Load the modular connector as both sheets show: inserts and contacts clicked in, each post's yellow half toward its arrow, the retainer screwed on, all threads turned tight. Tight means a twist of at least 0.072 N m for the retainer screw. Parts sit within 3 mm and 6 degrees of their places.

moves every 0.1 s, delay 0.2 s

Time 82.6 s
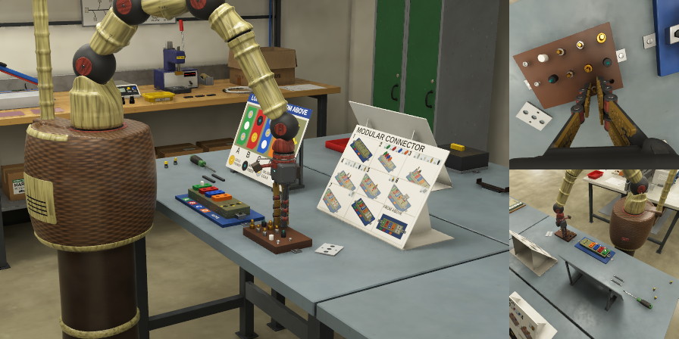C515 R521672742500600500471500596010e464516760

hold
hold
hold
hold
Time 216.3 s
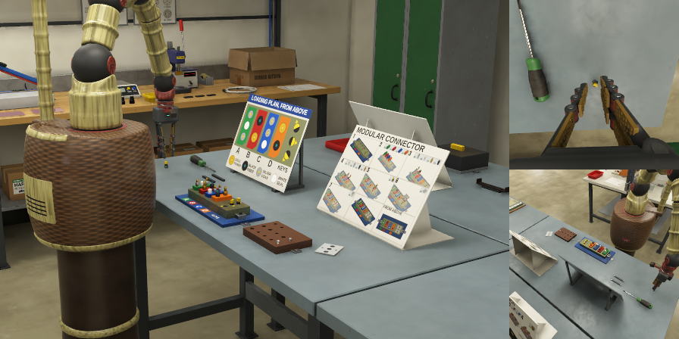C515 R412667929500600500414500449026e398510871

hold
hold
R499502499
R498507499500499500500
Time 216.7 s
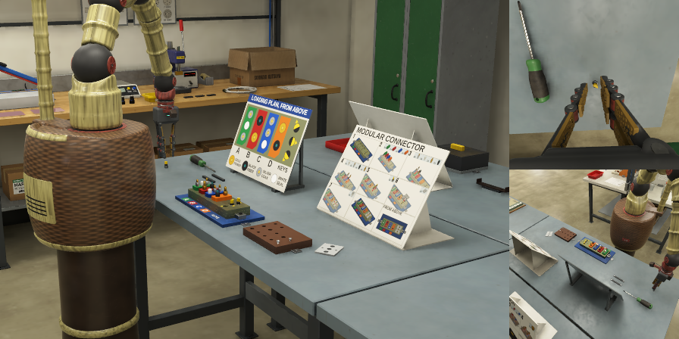C515 R412667928500600500414500449026e398510871

R498514498
R499517498501499500500
R499516498
R500510498
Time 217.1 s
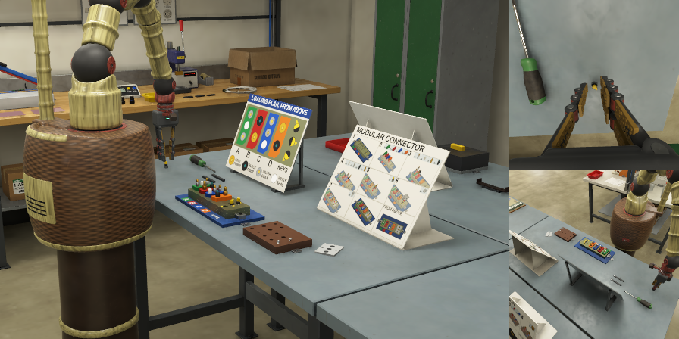C515 R411671928500600499415500448026e398512872

R500505498
hold
hold
R500498499500500500475
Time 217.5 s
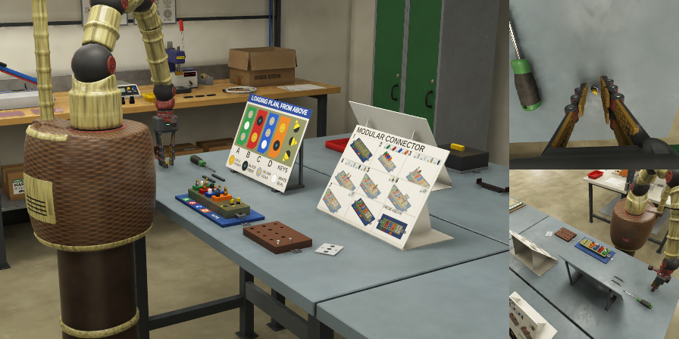C515 R411676928500600500415500448026e399516874

R500498499
hold
hold
hold
hold
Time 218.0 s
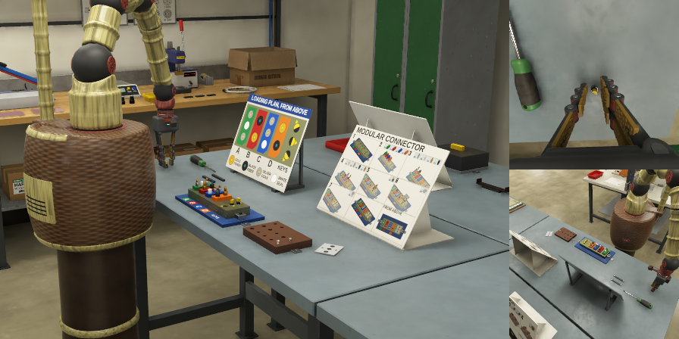C515 R411676929500600500415500448025e399516874

hold
hold
hold
hold
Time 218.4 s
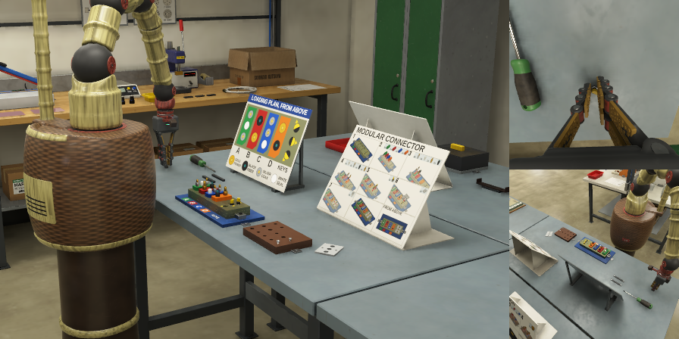C515 R411676929500600500415500448011e399516874

hold
hold
R500496498
R500493498
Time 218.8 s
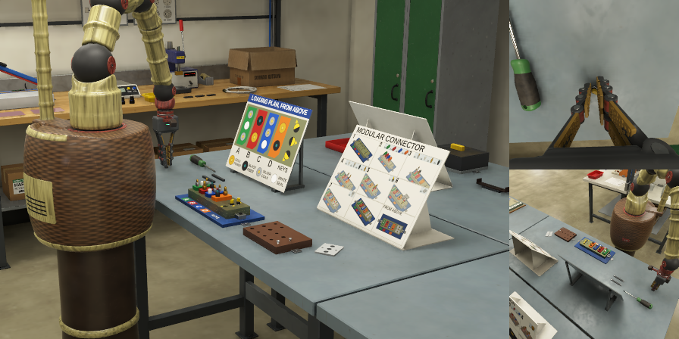C515 R411676929500600500415500448011e399516874

R500486498500501500500
R501479497500503500500
R505471487500506500500
R510468473500509500500
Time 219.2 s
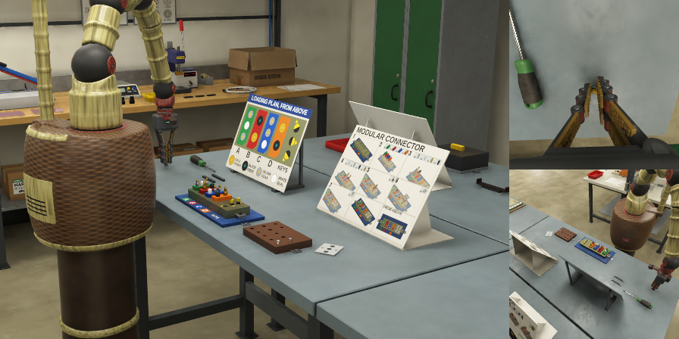C515 R411672928500600500414500448011e398514873

R516475459500512500500
R520486449499513500500
R522493445499513500500
R522494446499513500500
